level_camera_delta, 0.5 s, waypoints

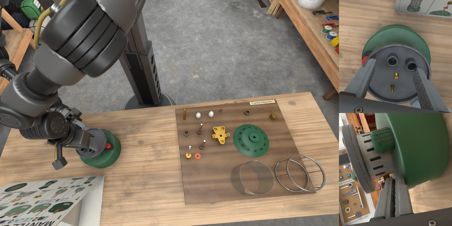R -394 650 251, 82 29 -50, -25 96 16, 3. L -345 575 158, 0 100 0, -100 0 5, 58. Base. Camera 735, -6 89 45, 100 6 0

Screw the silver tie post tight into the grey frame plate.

R498503499501501501504 L628478495500406500500 B500500500
